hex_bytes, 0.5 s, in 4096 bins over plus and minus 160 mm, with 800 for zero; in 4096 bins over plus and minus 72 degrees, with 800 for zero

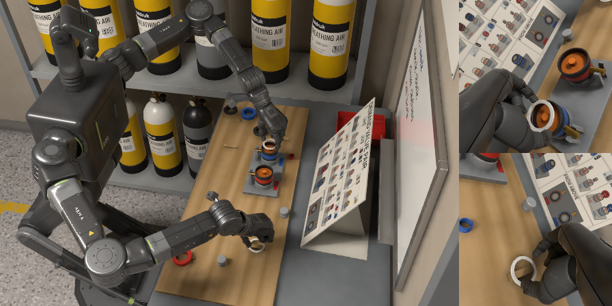R 19 1178 826, 0 100 0, 85 0 53, 22, tips 15 21 124, 15 73 125, 6 43 74, -10 40 66, -22 39 59. L 80 1121 1168, 0 100 0, -65 0 76, 30, tips 15 -15 124, 15 -76 126, 7 -44 72, -10 -40 64, -21 -39 58. Base. Camera 2049, -4 70 71, 100 5 0

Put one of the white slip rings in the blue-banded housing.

7FF7FB8C48008008008F88007977FF8018607FE8008008008008008008008008008007FA83A800800800B55800800800800800800800800800800800800800800800800800800
